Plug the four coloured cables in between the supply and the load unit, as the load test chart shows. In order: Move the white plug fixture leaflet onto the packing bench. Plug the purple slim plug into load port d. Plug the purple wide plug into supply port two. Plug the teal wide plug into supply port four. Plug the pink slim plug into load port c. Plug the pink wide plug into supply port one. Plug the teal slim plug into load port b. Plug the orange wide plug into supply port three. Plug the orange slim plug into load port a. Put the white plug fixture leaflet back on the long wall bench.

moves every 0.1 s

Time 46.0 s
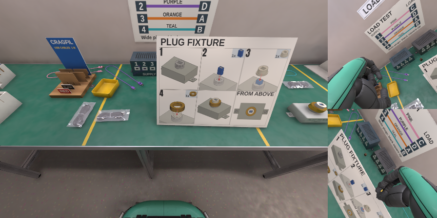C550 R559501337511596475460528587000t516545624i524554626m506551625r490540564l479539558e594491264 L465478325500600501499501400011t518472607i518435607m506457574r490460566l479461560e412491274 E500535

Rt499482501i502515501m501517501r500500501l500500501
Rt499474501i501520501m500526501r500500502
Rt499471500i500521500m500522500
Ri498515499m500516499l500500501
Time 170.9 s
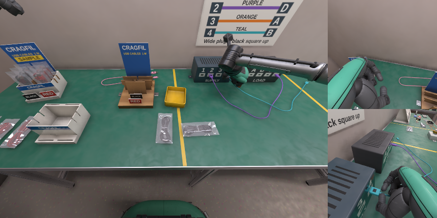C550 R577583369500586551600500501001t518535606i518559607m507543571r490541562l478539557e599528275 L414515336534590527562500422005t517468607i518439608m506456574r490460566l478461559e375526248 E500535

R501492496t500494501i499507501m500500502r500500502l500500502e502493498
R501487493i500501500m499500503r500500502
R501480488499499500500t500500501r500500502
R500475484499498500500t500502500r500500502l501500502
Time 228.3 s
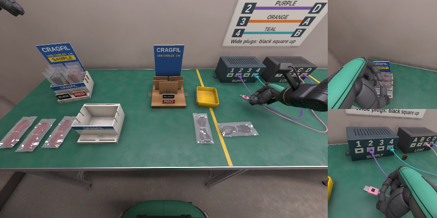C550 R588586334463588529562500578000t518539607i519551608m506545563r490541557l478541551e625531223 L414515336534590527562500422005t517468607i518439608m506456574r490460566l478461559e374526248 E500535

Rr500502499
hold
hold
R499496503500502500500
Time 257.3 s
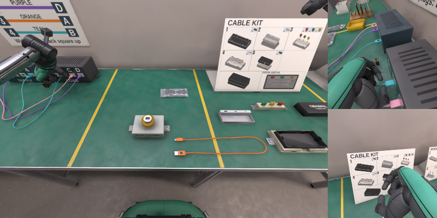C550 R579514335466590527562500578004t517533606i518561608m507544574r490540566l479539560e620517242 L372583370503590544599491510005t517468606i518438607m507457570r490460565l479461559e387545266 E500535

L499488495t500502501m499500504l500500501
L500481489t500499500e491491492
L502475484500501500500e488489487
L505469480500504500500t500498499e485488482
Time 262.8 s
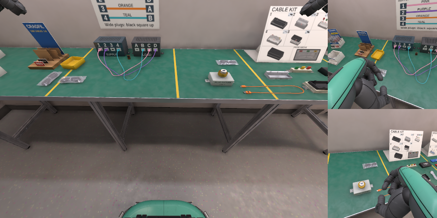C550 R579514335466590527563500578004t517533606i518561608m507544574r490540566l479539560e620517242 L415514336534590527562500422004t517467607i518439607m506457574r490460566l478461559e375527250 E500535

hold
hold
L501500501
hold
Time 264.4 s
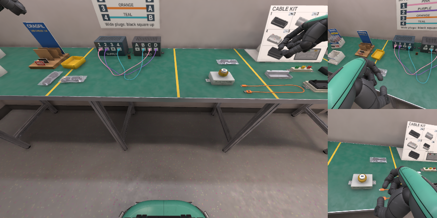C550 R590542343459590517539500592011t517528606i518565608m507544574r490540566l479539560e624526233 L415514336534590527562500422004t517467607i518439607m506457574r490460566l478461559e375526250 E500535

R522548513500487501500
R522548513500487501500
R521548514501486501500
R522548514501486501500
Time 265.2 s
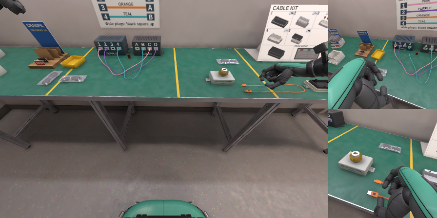C550 R608580353453588501503500600011t517528606i518565608m507544574r490540566l479539560e620532245 L415514336534590527562500422004t517467607i518439607m506457574r490460566l478461559e375526250 E500535

R508515505500495500500
R504507502
hold
hold
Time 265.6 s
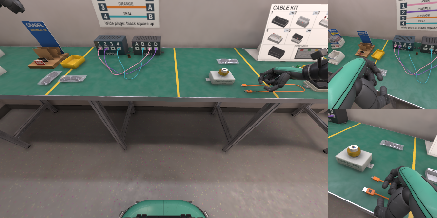C550 R610584354453588499498500600011t517528606i518565608m507544574r490540566l479539560e619534249 L415514336534590527562500422004t517467607i518439607m506457574r490460566l478461559e375526250 E500535

hold
R498505502
R495510504
R492516505500501500500
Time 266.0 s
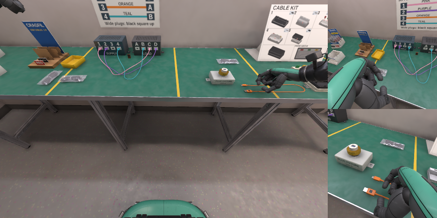C550 R609586355453588499499500600011t517528606i518565608m507544574r490540566l479539560e618534250 L415514336534590527562500422004t517467607i518439607m506457574r490460566l478461559e375526250 E500535

R491519506
R494518504
R498514502
R499510500
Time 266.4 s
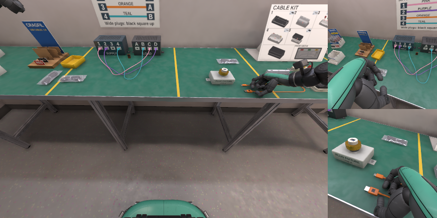C550 R607594357453588499499500600011t517528606i518565608m507544574r490540566l479539560e617537252 L415514336534590527562500422004t517467607i518439607m506457574r490460566l478461559e375526250 E500535

R499507500
R500503500501500500500
Ri499501500
hold
hold
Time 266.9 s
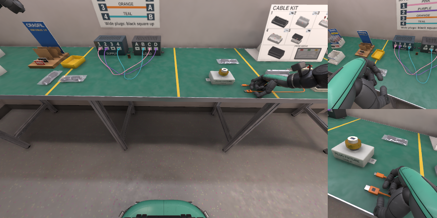C550 R607595357453588500499499600011t518528606i517565607m507544574r490540566l479539560e617537252 L415514336534590527562500422004t517467607i518439607m506457574r490460566l478461559e375526250 E500535

Rt499505500i500496500
hold
Ri501496500
Ri501495500
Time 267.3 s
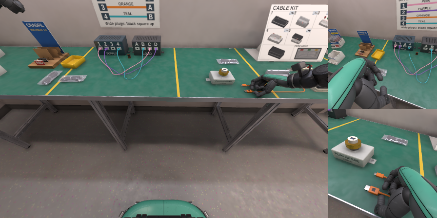C550 R607595357453588500499499600005t518532606i518562607m507544574r490540566l479539560e617537252 L415514336534590527562500422004t517467607i518439607m506457574r490460566l478461559e375526250 E500535

Rt500502500
Ri500496500
Rt500503500i500496500
Ri500496500
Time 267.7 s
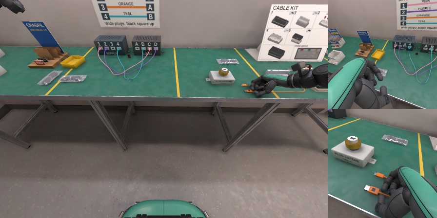C550 R607595357453588500500499600001t518535606i519556607m507544574r490540566l479539560e617537252 L415514336534590527562500422004t517467607i518439607m506457574r490460566l478461559e375526250 E500535

Rt499503500i500496500
Rt499503500i500496500
Rt499503500i500496500
Rt499503500
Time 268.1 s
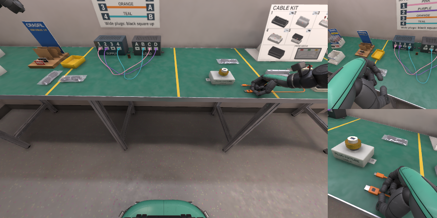C550 R607595357453588500499499600000t518537606i519552608m507544574r490540566l479539560e617537252 L415514336534590527562500422004t517467607i518439607m506457574r490460566l478461559e375526250 E500535

Ri501496499
Rt500504500i501496499
Ri501496499
Rt499500500i500499500
Rt500508496i501492495m500500498r500501499l500501498
Rt502515491i503486490m500500497r500500497l500500497
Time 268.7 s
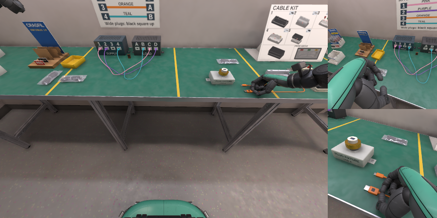C550 R607595357453588500500499600000t518538607i520551608m507544574r490540566l479539560e617537252 L415514336534590527562500422004t517467607i518439607m506457574r490460566l478461559e375526250 E500535

Rt502520487i503482486l501500497
Ri503483486m500500497r500500497l501500497
R500500499m500500497r500500497
R500497499m500500497r500500497l500500498
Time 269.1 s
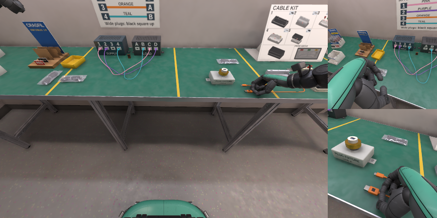C550 R607595357453588500499499600000t518539606i520550607m507544571r490540562l479539556e617537252 L415514336534590527562500422004t517467607i518439607m506457574r490460566l478461559e375526250 E500535

R500489500t502519487m500500497r500500497l500500498
R499478500t501515491i503486490m500500497r500500497l500500498
R493471500500501500500t501511494i502490493m500500497l500501498
R484470499500502500500t501509495i502491494m500500497r500501497l500501498
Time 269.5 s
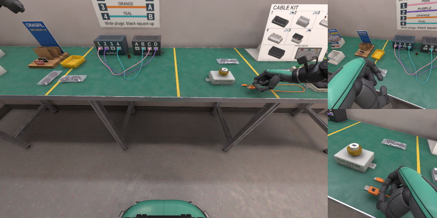C550 R606587357453588500500500600000t518539607i519550608m507544566r491540559l479540553e618535250 L415514336534590527562500422004t517467607i518439607m506457574r490460566l478461559e375526250 E500535

R476472499500503500500m500500497l500501498e504487492
R469474500500504500500t501512493i502489492
R465474500500505500500t501514492i503488491m500501498r499501499l500501499
R464476499499505500500t501516490i503486489r499502499
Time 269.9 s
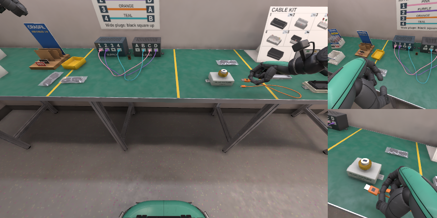C550 R594577358453588503506500600000t518539607i520550608m507544563r490541557l479541551e619531248 L415515336534590527562500422004t517467607i518439607m506457574r490460566l478461559e375527250 E500535

R468478499499504500500t502517489i504485488
R476483499500503500500t502519487i504483486l500501500
R485489499500502501500t502520486i504482485r500501500
R494494500t502518488i504484487
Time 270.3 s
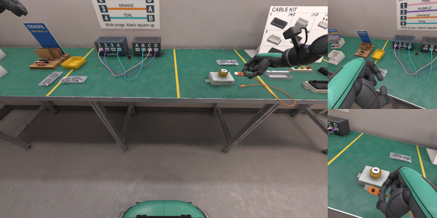C550 R584570357454588505510500599000t518540607i519550608m507545563r490542556l478542551e620529247 L415515336534590527562500422004t517467607i518439607m506457574r490460566l478461559e375527250 E500535

Rt501514492i503487491m500500499r500501499l500500499
R500500500t501510495i502491494
Rt501510494
hold
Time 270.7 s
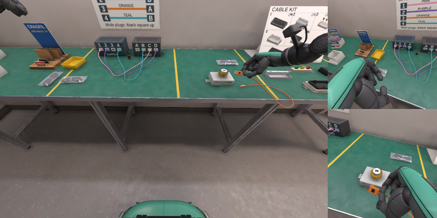C550 R583569357453588505511500599000t518539607i519550609m507545562r490543555l478542550e619529247 L415515336534590527562500422004t517467607i518439607m506457574r490460566l478461559e375527250 E500535

Ri502490493m500500501
Rl501500501
Rr500500501
hold
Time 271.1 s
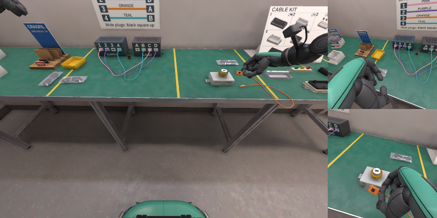C550 R583570357453588505511500599000t518539607i520550609m507545563r490543555l478542551e619529247 L415515336534590527562500422004t517467607i518439607m506457574r490460566l478461559e375527250 E500535

hold
hold
hold
B500501500
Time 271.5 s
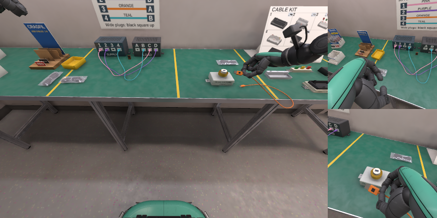C550 R583570357453588505511500599000t518539607i520550609m507545563r490543556l478542551e619529247 L415515336534590527562500422004t517467607i518439607m506457574r490460566l478461559e375527250 E500535

B501502500
B501504500
B502506500
B503507500
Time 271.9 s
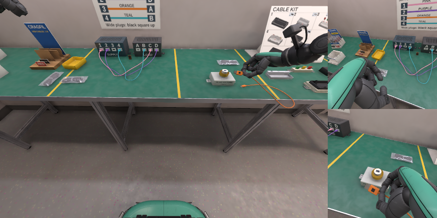C550 R583570357453588505511500599000t518539607i520550609m507545563r490543556l478542551e619529247 L415515336534590527562500422004t517467607i518439607m506457574r490460566l478461559e375527250 E500535

B503508500
B503508500
B503509499
B504510499
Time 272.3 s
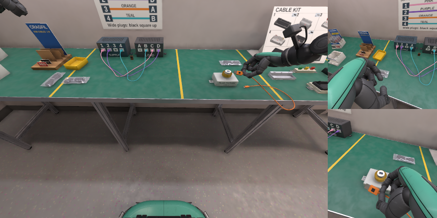C550 R583569357453588505511500599000t518539607i520550609m507545563r490543556l478542551e619529247 L415515336534590527562500422004t517467607i518439607m506457574r490460566l478461559e375527250 E500535

B504510500
B504510500
B503509500
B503509500
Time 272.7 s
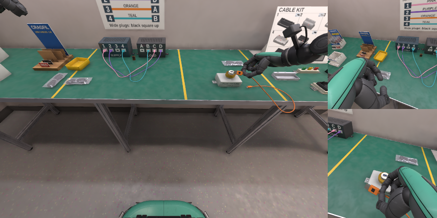C550 R583570357453588505511500599000t518539607i520550609m507545563r490543556l478542551e620529247 L415515336534590527562500422004t517467607i518439607m506457574r490460566l478461559e375527250 E500535

B503508500
B502507499
B502505500
B502504500
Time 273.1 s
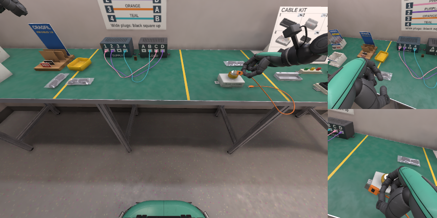C550 R583570357453588505511500599000t518539607i520550609m507545563r490543556l478542551e620529247 L415515336534590527562500422004t517467607i518439607m506457574r490460566l478461559e375527250 E500535

hold
hold
B500501500
B501503500
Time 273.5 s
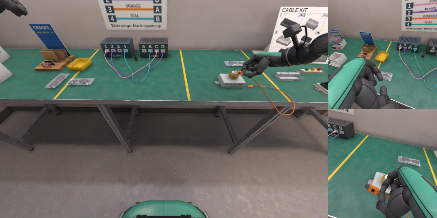C550 R583570357453588505511500599000t518539607i520550609m507545563r490543556l478542551e619529247 L415515336534590527562500422004t517467607i518439607m506457574r490460566l478461559e375527250 E500535

B501504500
B502506500
B502507500
B503508500
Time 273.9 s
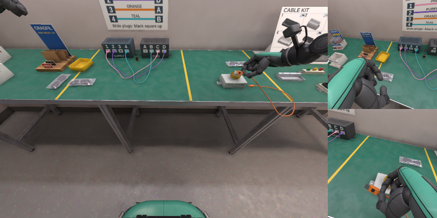C550 R583570357453588505511500599000t518539607i520550609m507545563r490543556l478542551e619529247 L415515336534590527562500422004t517467607i518439607m506457574r490460566l478461559e375527250 E500535

B503508500
B504509500
B504510500
B504510499
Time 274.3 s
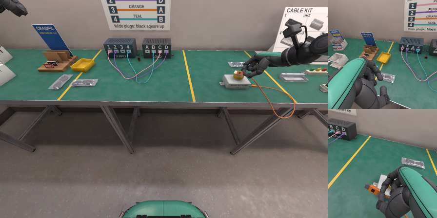C550 R583570357453588505511500599000t518539607i520550609m507545563r490543556l478542551e619529247 L415515336534590527562500422004t517467607i518439607m506457574r490460566l478461559e375527250 E500535

B503510499
B503509500
B503509500
B503508500
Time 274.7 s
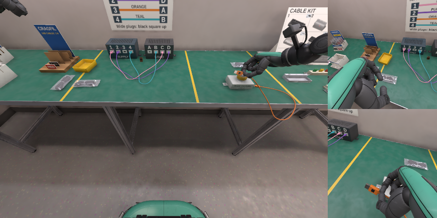C550 R583569357453588505511500599000t518539607i520550609m507545563r490543556l478542551e619529247 L415515336534590527562500422004t517467607i518439607m506457574r490460566l478461559e375527250 E500535

B503507500
B502505500
B501504500
hold
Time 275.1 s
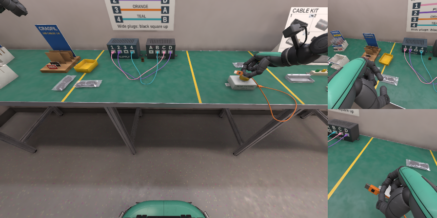C550 R583570357453588505511500599000t518539607i520550609m507545563r490543556l478542551e620529247 L415515336534590527562500422004t517467607i518439607m506457574r490460566l478461559e375527250 E500535

hold
B501501500
B501503500
B502504499
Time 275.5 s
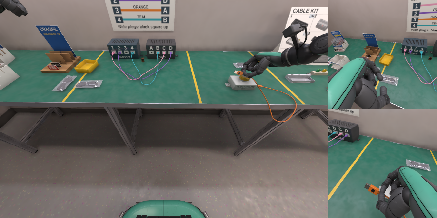C550 R583570357453588505511500599000t518539607i520550609m507545563r490543556l478542551e619529247 L415515336534590527562500422004t517467607i518439607m506457574r490460566l478461559e375527250 E500535

B502506499
B503507500
B503508500
B503509500
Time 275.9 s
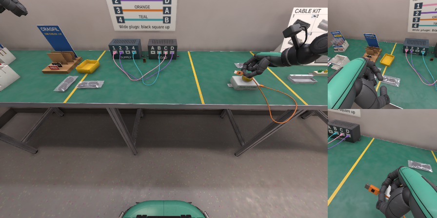C550 R583569357453588505511500599000t518539607i520550609m507545563r490543556l478542551e619529247 L415515336534590527562500422004t517467607i518439607m506457574r490460566l478461559e375527250 E500535

B503510500
B504510500
B504509500
B503509500
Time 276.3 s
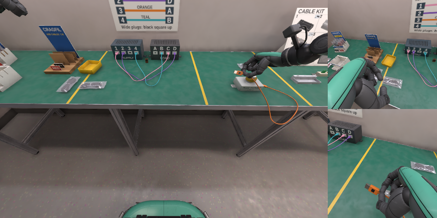C550 R583569357453588505511500599000t518539607i520550609m507545563r490543556l478542551e620529247 L415515336534590527562500422004t517467607i518439607m506457574r490460566l478461559e375527250 E500535

B503509500
B503509499
B503508499
B503507500
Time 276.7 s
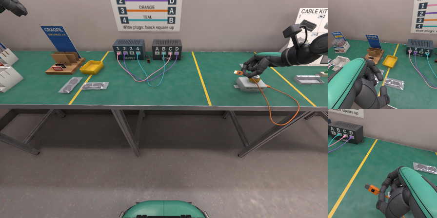C550 R583569357453588505511500599000t518539607i520550609m507545563r490543556l478542551e620529247 L415515336534590527562500422004t517467607i518439607m506457574r490460566l478461559e375527250 E500535

B502505500
B501503500
B501502500
hold
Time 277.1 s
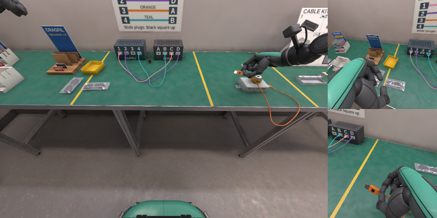C550 R583569357453588505511500599000t518539607i520550609m507545563r490543556l478542551e619529247 L415515336534590527562500422004t517467607i518439607m506457574r490460566l478461559e375527250 E500535

B500502500
B501503500
B502504500
B502505500
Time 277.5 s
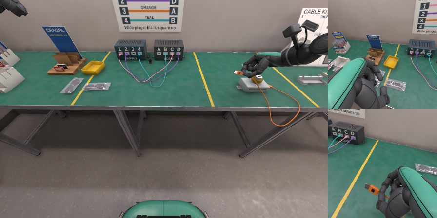C550 R583569357453588505511500599000t518539607i520550609m507545563r490543556l478542551e619529247 L415515336534590527562500422004t517467607i518439607m506457574r490460566l478461559e375527250 E500535

B502507500
B503508499
B503509499
B503510500
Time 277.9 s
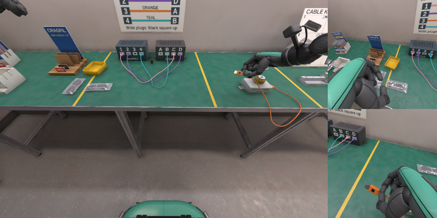C550 R583570357453588505511500599000t518539607i520550609m507545563r490543556l478542551e619529247 L415515336534590527562500422004t517467607i518439607m506457574r490460566l478461559e375527250 E500535

B504510500
B504510500
B504510500
B503509500
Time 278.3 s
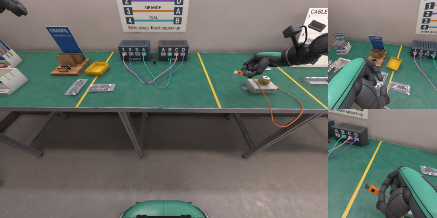C550 R583570357453588505511500599000t518539607i520550609m507545563r490543556l478542551e619529247 L415515336534590527562500422004t517467607i518439607m506457574r490460566l478461559e375527250 E500535

B503508500
B503507500
B503507499
B502505499
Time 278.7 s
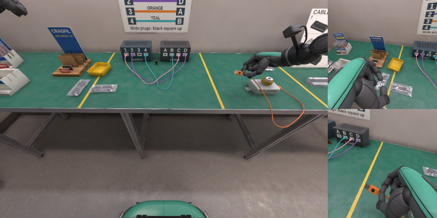C550 R583570357453588505511500599000t518539607i520550609m507545563r490543556l478542551e619529247 L415515336534590527562500422004t517467607i518439607m506457574r490460566l478461559e375527250 E500535

B501504500
hold
hold
B501501500
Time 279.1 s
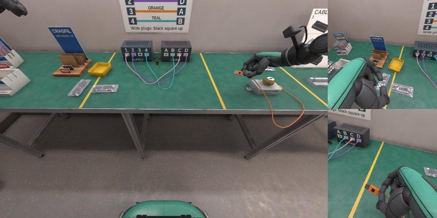C550 R583569357453588505511500599000t518539607i520550609m507545563r490543556l478542551e620529247 L415515336534590527562500422004t517467607i518439607m506457574r490460566l478461559e375527250 E500535

B501503500
B502505500
B502506500
B503507500
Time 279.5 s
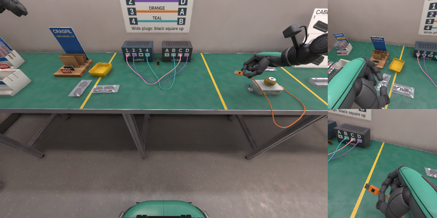C550 R583570357453588505511500599000t518539607i520550609m507545563r490543556l478542551e619529247 L415515336534590527562500422004t517467607i518439607m506457574r490460566l478461559e375527250 E500535

B503508500
B503509499
B503509499
B504510500
